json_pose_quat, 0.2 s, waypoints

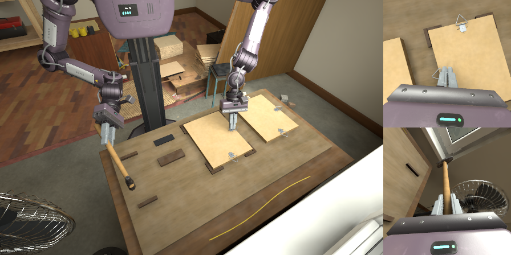R 500 -193 189, 96 -17 -23, 16 -35 92, 18. L 454 305 66, 40 -7 -91, -15 -99 1, 2. Base. Camera 945 -49 716, -62 21 -76, 29 96 2
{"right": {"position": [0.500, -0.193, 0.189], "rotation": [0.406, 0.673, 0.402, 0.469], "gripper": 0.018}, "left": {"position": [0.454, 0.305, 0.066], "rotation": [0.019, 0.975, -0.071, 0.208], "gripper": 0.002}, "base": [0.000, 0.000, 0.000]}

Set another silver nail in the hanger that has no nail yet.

{"right": {"position": [0.500, -0.193, 0.188], "rotation": [0.403, 0.671, 0.401, 0.476], "gripper": 0.012}, "left": {"position": [0.455, 0.306, 0.069], "gripper": 0.000}, "base": [-0.001, 0.000, 0.000]}
